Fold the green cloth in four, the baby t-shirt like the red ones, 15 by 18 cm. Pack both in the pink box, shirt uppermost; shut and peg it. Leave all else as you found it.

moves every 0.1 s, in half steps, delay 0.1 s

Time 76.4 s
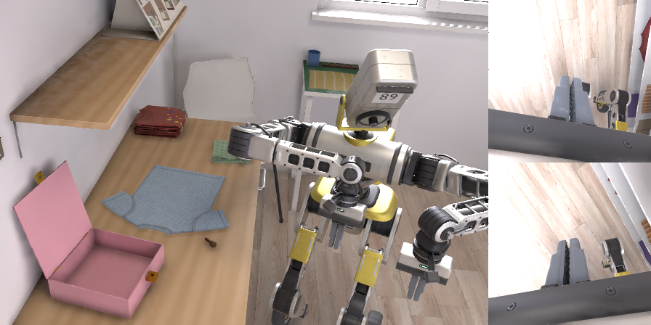C533 R577728499491598482411500545003e516674538 L617728457500600500410500544003e683674487

B500500419
B500500417
B500500416
B500500415
L498500500 B500500415
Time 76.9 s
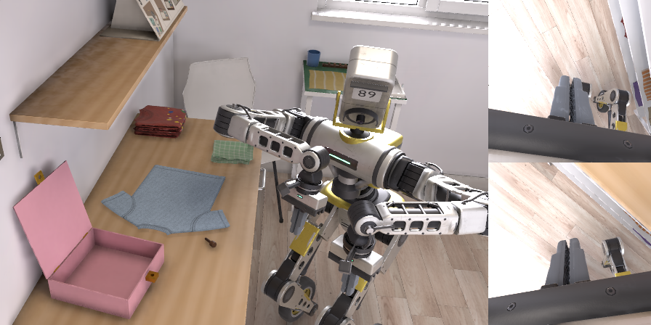C533 R552728512486598485428500570003e506674568 L578728460500600500428500569003e650674469

B500500415
B500500416
B500500418
B500500420
B500500422
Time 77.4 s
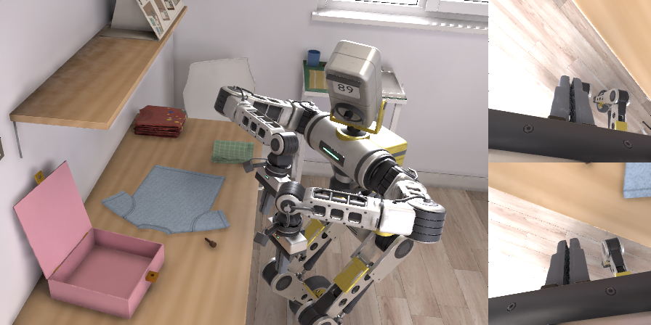C533 R532728533483598490454501589003e505674601 L540728476500600500453500588003e611674462

B500500425
B500500430
B500500434
R500500500502500500500 L501500498 B500500438
B500500443
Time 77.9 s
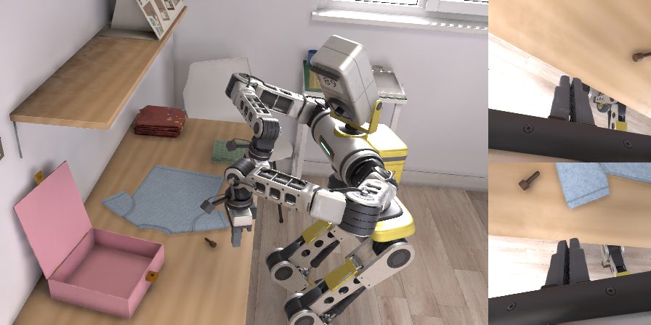C533 R521728556481598495480501598003e513674628 L513728498500600500479500598003e577674465

B500500449
B500500455
B500500461
B500500467
R500500498 B500500474
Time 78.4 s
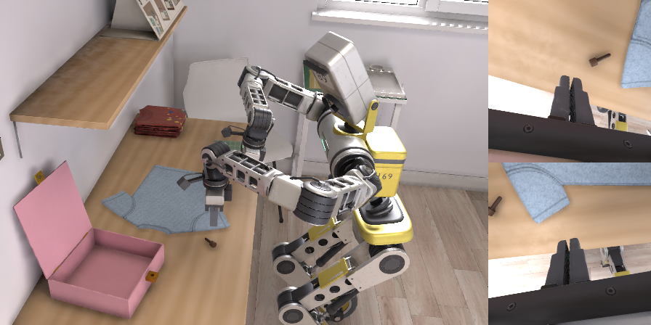C533 R517728572480598500498500600003e523674644 L498728517500600500497500600003e555674473

L501500498 B500500481
B500500488
R501500498
hold
hold
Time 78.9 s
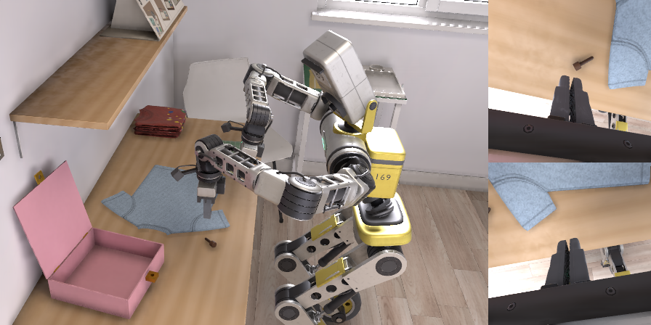C533 R516728578480598501504500600003e527674649 L494728524500600500504500600003e549674476

hold
hold
R498500509500506500528 L502502508500504500532
R494500518498512499500 L502502516500508500500
R489502530497520497500 L503504526500514500500
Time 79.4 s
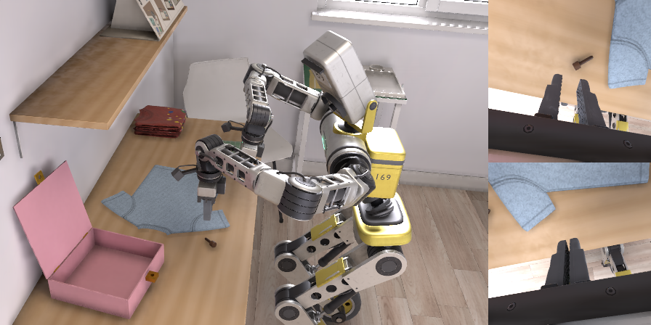C533 R516728579481598502507500600018e527674649 L495728524500600500505500600035e549674476

R487504536497528497500 L503506534500518500500
R486504543497532497500 L504508538500520500500
R487504545495532497500 L506510540500522500500
R486508543495534497500 L505512538500522500500
R486510541497534495500 L505512538500522500500
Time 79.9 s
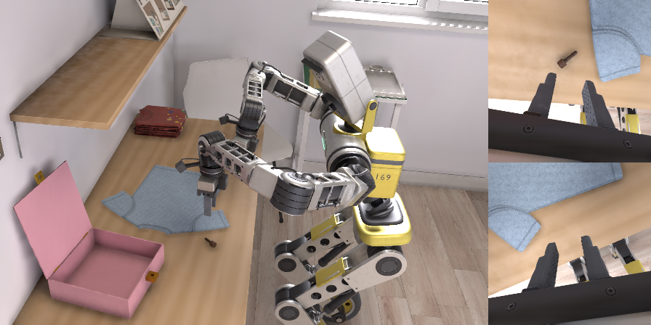C533 R512729589484599502533503594031e528675659 L496730534500600500523500597035e545674480

R485510539497534495500 L505512536500522500500
R485510539495534497500 L504512534500522500500
R487510536495534497500 L504512534502522500500e486496518
R486512534497534497500 L506514532502522500500
R487512532497534497500 L505514530500522500500
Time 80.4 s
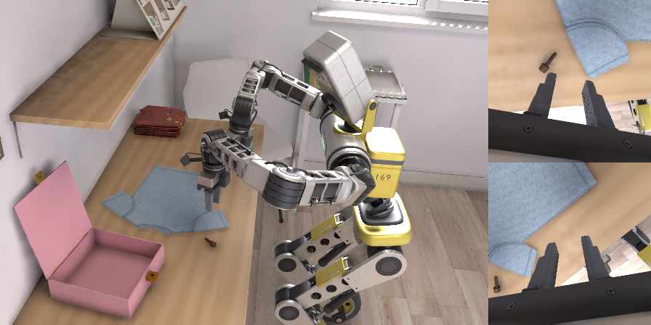C533 R508732599489599503562505578031e530678668 L497733543500600500542500591035e540674485

R487514532495534497500 L505516530500522500500
R489514532495534497500 L507514527500522500500
R489514530497534495500 L506514525500522500500
R490514525497532495500 L506516523500524500500
R490516525495534497500 L506516523500524500500
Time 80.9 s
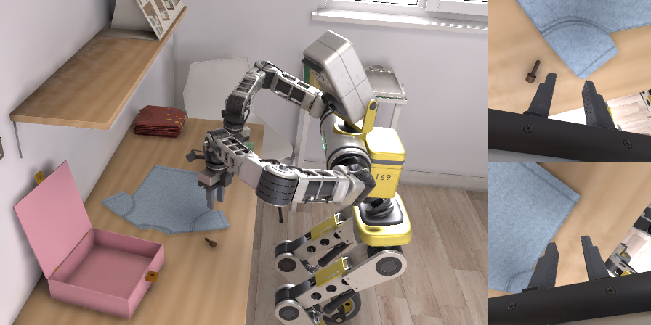C533 R505735608493600502584505555031e532681674 L499738551500600500560500580035e536675489

R489516523495534497500e508504516 L505516521500522500500
R489516521497534497500 L507518521500522500500
R491518521500534498500 L507518519500524500500
R491520521500534498500 L506518517500526500500
R490524519500534498500 L508520516500526500500e492504510
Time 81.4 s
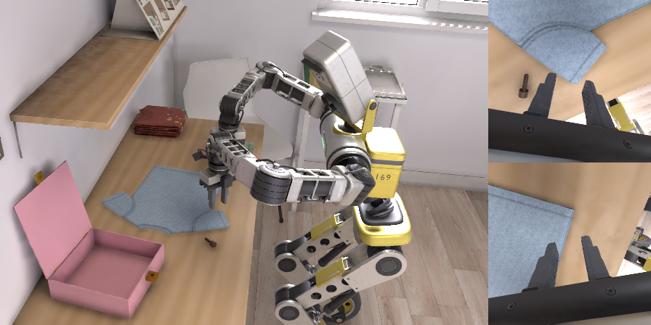C533 R503740614496600501597503526031e534683679 L500742556500600500577500564035e533677492

R492526517500534498500 L508522515502526500500e492504510
R494528516500534498500 L508522515500524500500
R491530515499534496500 L507524513500524500500
R493530514497532497500 L507524513500524500500
R494526510498528499500 L506520509500522500500
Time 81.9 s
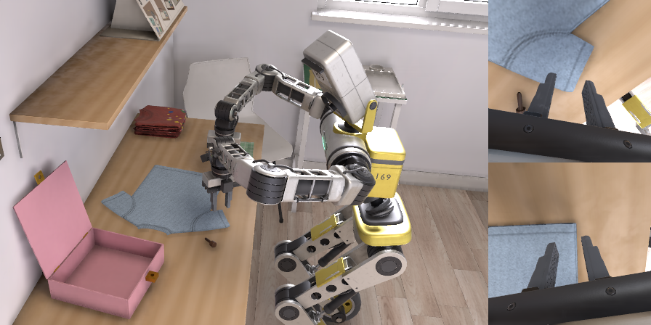C533 R500748618499600501600501494031e534686681 L502748560500600500590500544035e531679495

R496520507500520500500 L506514507500516500500
R497514505500514500500 L503510503500510500500
R499508502500508500500 L500506502500506500500
hold
hold
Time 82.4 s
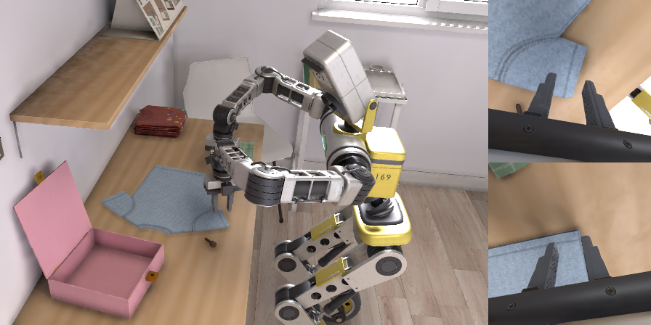C533 R499752620500600500598500479031e535689682 L503751561500600500594500534035e530681496

hold
R501504498 L500504500
R503510497 L500510500
R505518497 L500518500
R505522495 L500522500502500500500
R504524493500498498500 L500526498
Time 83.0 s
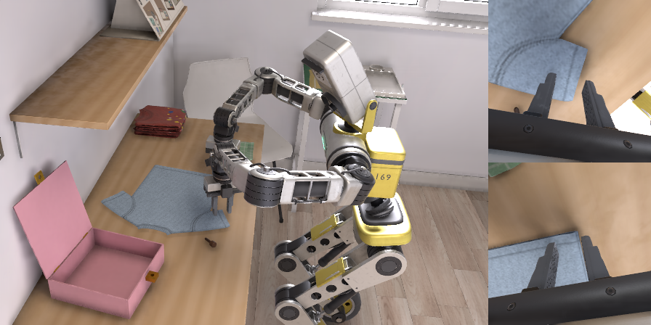C533 R500754619500600500598500479031e534690682 L503754561500600500594500534035e529682496

R504522493 L500524498
R503518495 L500518500
R501512498 L500512500
hold
R500502500
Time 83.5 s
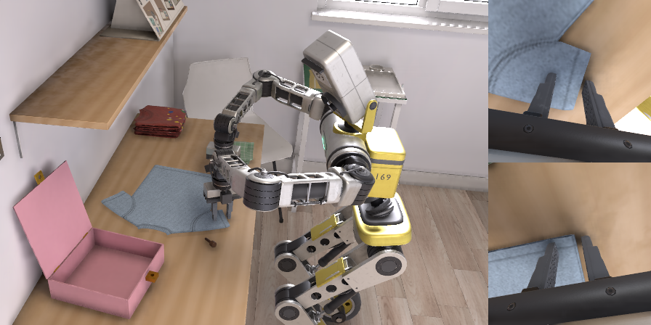C533 R501759618501600500598499480031e533692681 L503759561500600500594500534035e529685496

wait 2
L500502500
R500504500 L500504500
R500506500 L500506500500498500500
R500508500 L500508500
R500508500 L500508500500500500500
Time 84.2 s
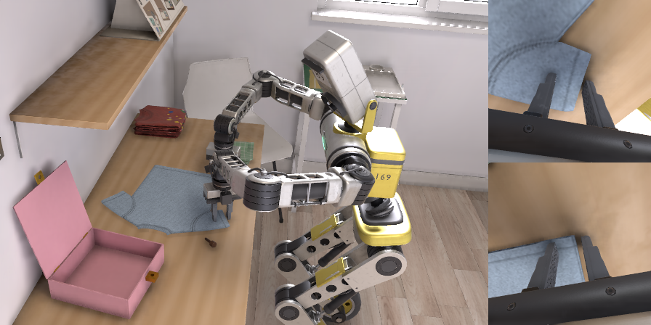C533 R501759618500600500598500480031e533692681 L503759561500600501594500534035e528686496

L500508500
hold
hold
R500506500500500500497 L500508500500500498497
L500506500
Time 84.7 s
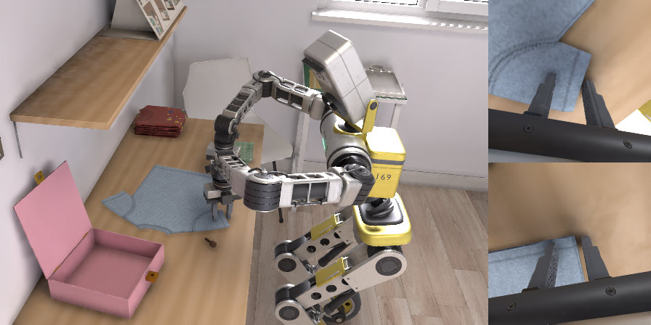C533 R501760618500600500598500480031e533693681 L503760561499600500594501535034e528686496

R500506500500500498500 L500506500501500498497
R502504500500500498497
L502506500500500500497
R502506500500500498497
L502504501500500498497
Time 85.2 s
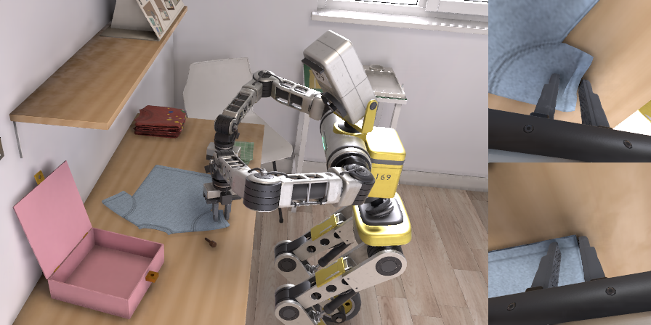C533 R501760618499600500598501480023e533692681 L503760561499600500594501535027e528686496

R502504500500500498497
R502506500 L502506500501500498497
R502506500500500498497
L502506500500500498497
R502506500500500498497
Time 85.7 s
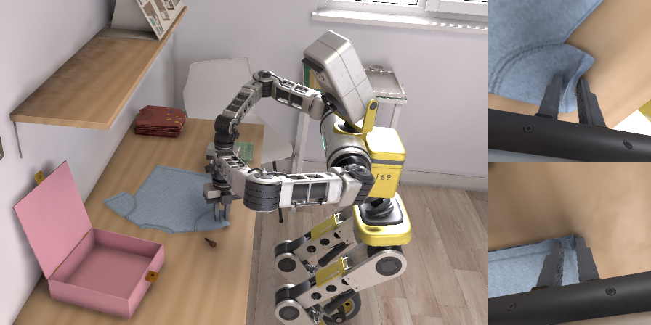C533 R501760618500600500598500480017e533693681 L503760561499600501594500535018e528686496

L502506500500500498497
R502506500500500498497
L502506500500500500497
R502508501500500498497
L502506500501500498497
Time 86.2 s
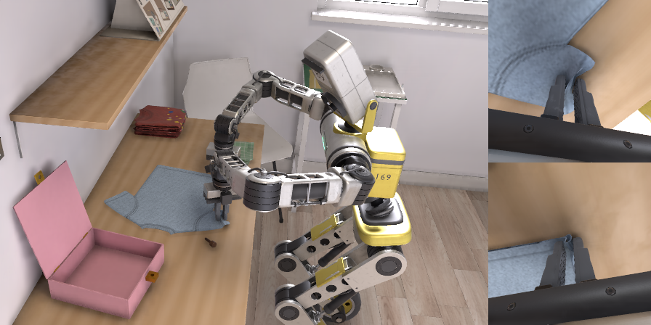C533 R501760618500600500598500480008e533693681 L503760561499600500594501534013e528686496

R502506501501500498497
L500508500500500498497
hold
L502508500500500498497
hold
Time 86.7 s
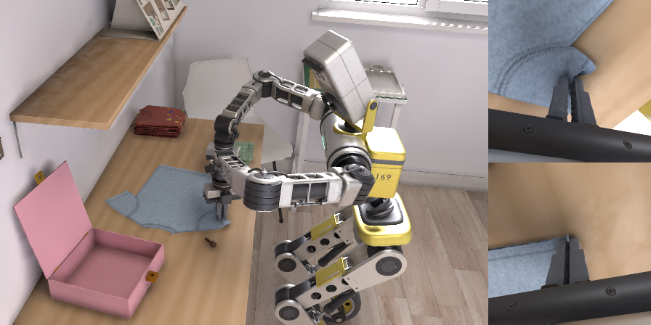C533 R501760618500600500598500480003e533693681 L503760561499600500594501534004e528686496

hold
R500508500
hold
R502506500 L502508500500500500508
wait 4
R503500503498500500500 L504502501501500496500
R505496505 L508496500
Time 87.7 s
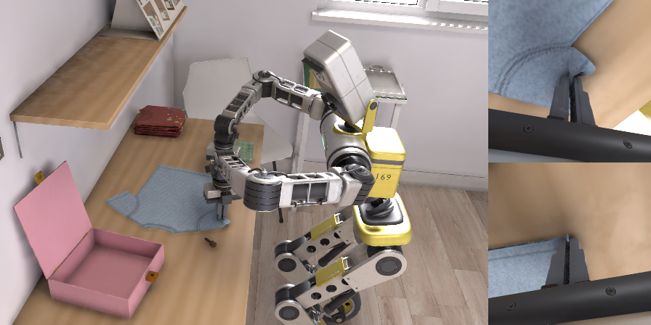C533 R501760618500600500598500480003e533693681 L503760561499600500594501534004e528686496

R510494508 L515494500499498496500
R515496509 L519494503
R520498514500498500500 L527496508500498500500
R524500514500496500500 L532498511500498500500
R529500515500496500500 L534498514500496500500
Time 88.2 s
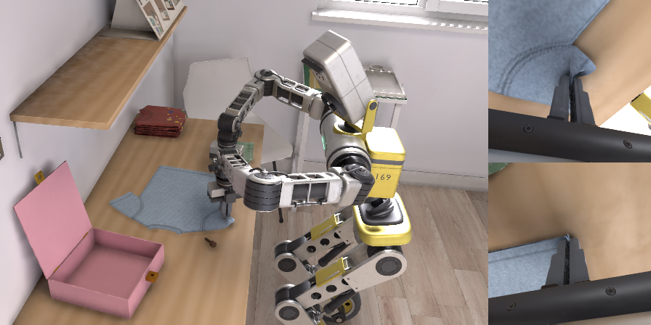C533 R504759620500600500598500481003e535692684 L507758562501600500594499535004e529685496

R531502515500496500500 L537498515500496500500
R531502517500496500500 L539498517500496500500
R533500514500496498500 L541500516
R531500515501496498500 L539500515500498500500
R530500513502496500500 L536500513500498500500e497490511
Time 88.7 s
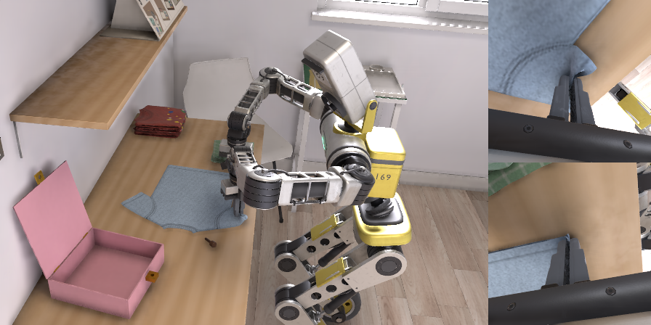C533 R512759624500600499599500485003e540692690 L517758566501600500592499538004e528684497

R530500513500496500500 L536500513
R528500513500496500500 L536500512500498498500
R528500512500496500500 L536500512
R528500512500496500500 L536500512500498500500
R528502512500496500500 L536500512500498500500
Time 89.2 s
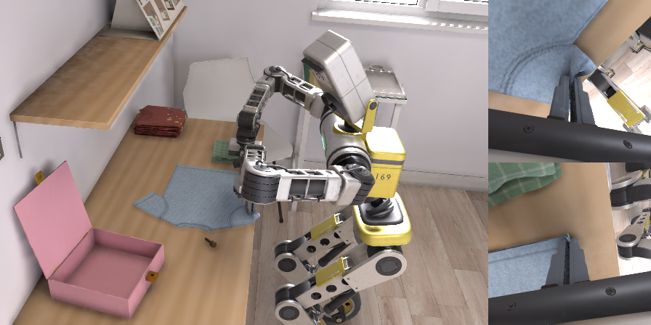C533 R520759627500600500599500488003e544692695 L527758569501600500592499540004e527683500

R528502512500496500500 L535500510500498500500
R525500510500496498500 L533500508
R523500509500496498500 L531498509500498500500
R518500506500496500500 L524500506
R513500503 L516500504
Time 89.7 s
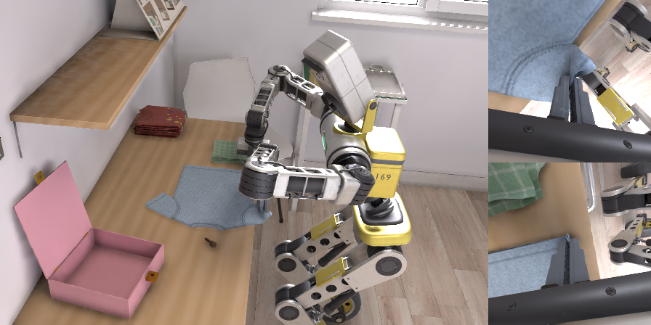C533 R527759630500600499600500492003e549693699 L536758572501600500591499542004e526682504

L507500502
R500500502
hold
hold
hold
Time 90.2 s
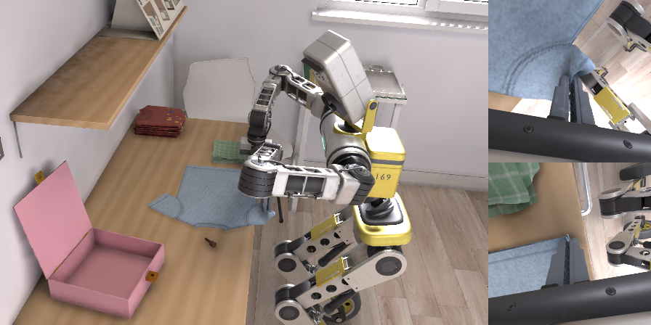C533 R529759631500600499600500493003e550693699 L539758573501600500591499542004e525682505

R500498500 L500494500500502500500
R498494500 L498486499500506500500e505486497
R496488499502500500500 L494474500500512500500
R496486499e497484497 L490468501500514500500
R496486499 L485466500500516500500
R494486500500500498500 L484466500502518500500
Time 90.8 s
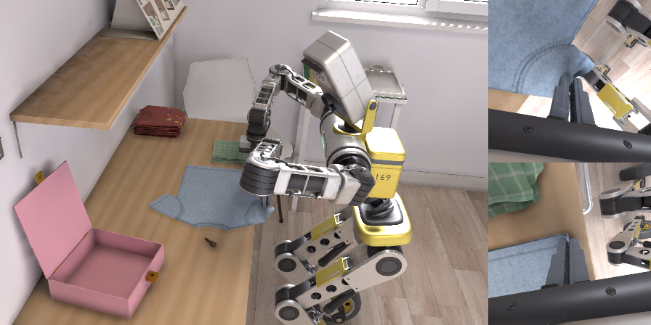C533 R528757631500600500600500493003e549691699 L537753573501600500594499535004e527679504

R490488501500500494500 L480468501501518496500
R490488501500500492500 L478470502500516492500
R490490501499498490500 L473474501499516490500
R488490501499500490500 L469476502499516490500
R485492500499500490500 L468480502499516490500
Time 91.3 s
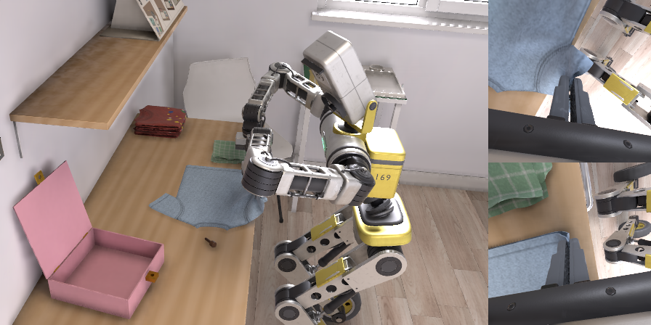C533 R526753631506600500600494493003e548690698 L532744573506600500598494519004e528678501

R485494500499500490500 L468484504501516489500
R488496501499500488500 L468488502501516489500
R488496501499500486500 L466490503501516487500
R486496501499500486500 L466490503501514487500e493504512
R484498500499500488500 L464492503503514487500
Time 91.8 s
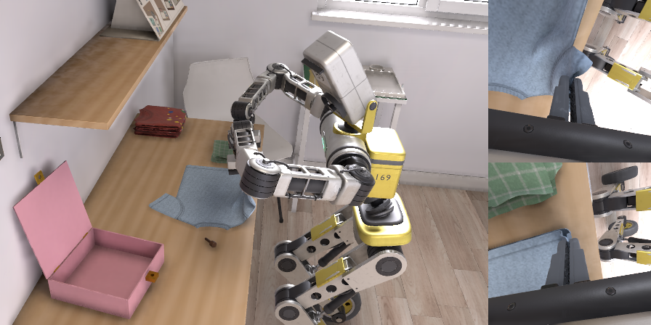C533 R522751631517599499598483493003e546690695 L523740573517599499599483505004e527680503

R484500502499500488500 L463496501503514487500
R486500501499500488500 L464500503503514487500
R486500501499500488500 L464500503503514489500
R486500501501500487500 L463504501503514489500
R485502500501500487500 L463506501503514489500
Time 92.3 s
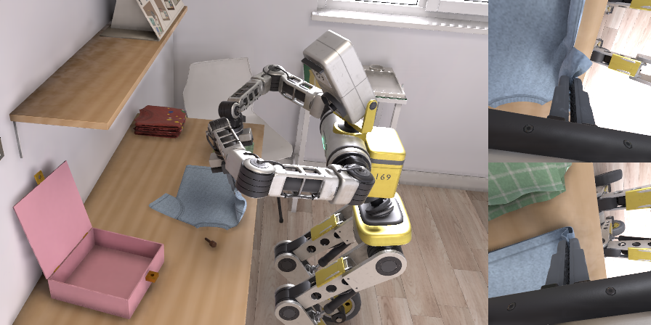C533 R518751631528596498596472494003e542691692 L513739574529596499595471491004e524683508

R486504501499500488500 L464508503503514487500
R486504501499500486500 L466508504505514486500
R486504501499500486500 L468510502505514488500
R485504500499500488500 L468514502505514488500
R488506501499500488500 L468518502505514486500
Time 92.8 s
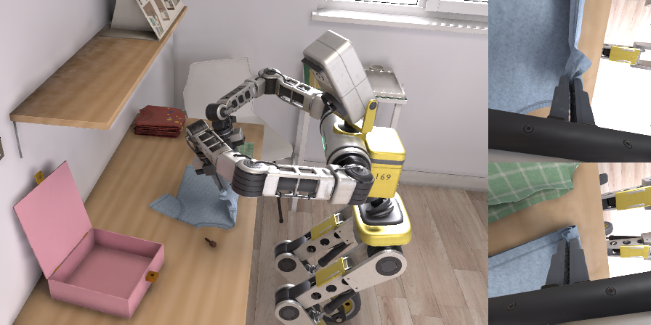C533 R514752631540592497591460494003e538693688 L503741575540592498589461477004e521689515

R488506501499500486500 L469522502505514486500
R488508501500500485500 L471524501507514486500
R490508501500500485500 L474526503507516486500
R492508500499500486500 L478526502507516486500
R492508502499500486500 L482528502507514486500
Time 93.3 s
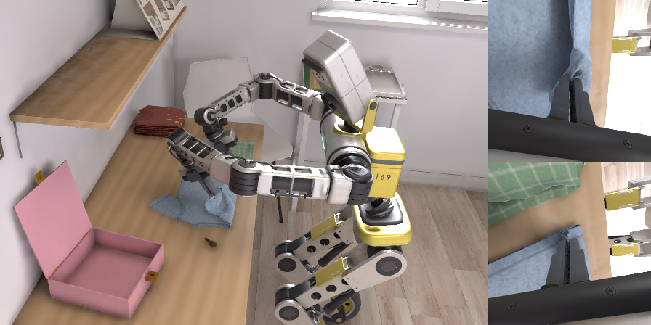C533 R511754632552586497585448494003e534696683 L495747575552585497579451463004e519696527

R494510501499500486500 L484530502509514485500
R496510499500500485500 L490530501509514485500
R496508499499500488500 L496528499507512488500e504510557
R498506500500500492500 L498522499506508490500e507498554
R500504502500500494500 L494510501505504497500e506496542
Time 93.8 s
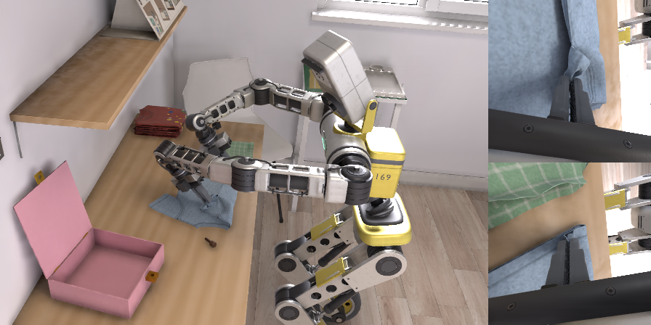C533 R509756632562578496578438494003e531699678 L492755575563577496566444450004e520703542

Le503498522
hold
hold
hold
hold
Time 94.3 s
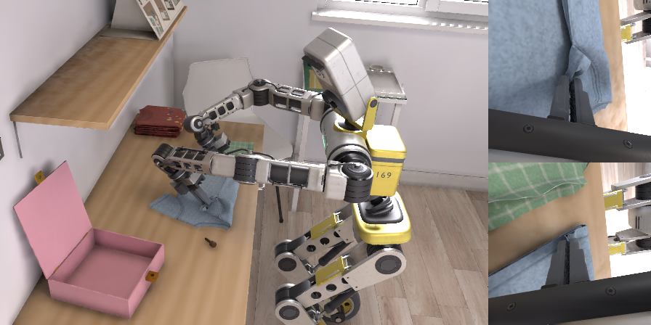C533 R509757632564576496576435494003e530699676 L492756576564576496564444448004e521702548

L502500500
L506500499499502502500
Re500500502 L510500498499502504500e492472467
R500502500 L515500500e495468462
R500502500498500500500 L515500500501500504500
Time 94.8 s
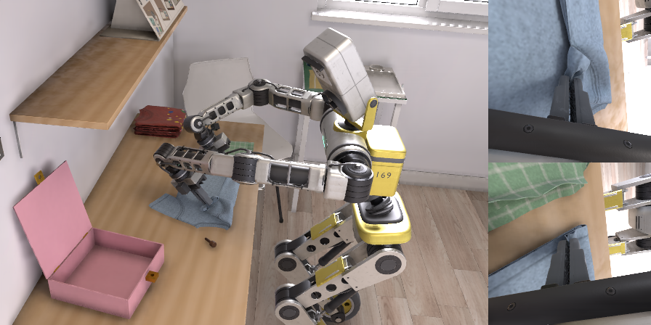C533 R509756632564576496576436494003e530699676 L493756575563578495564444447004e520699544

R500502500 L508500500
L504500499
hold
hold
hold
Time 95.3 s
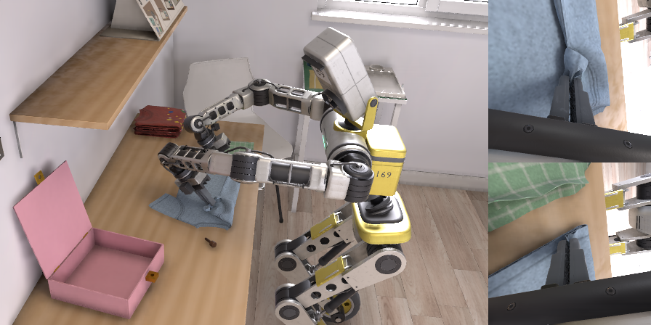C533 R509757632564577495576436495003e531699677 L495756575562579495565446447004e519696539

R500498500500500500513 L498498500500500500512
L498496500
R498498500502500500500 L498496500500500502500
R498498500
L498498500
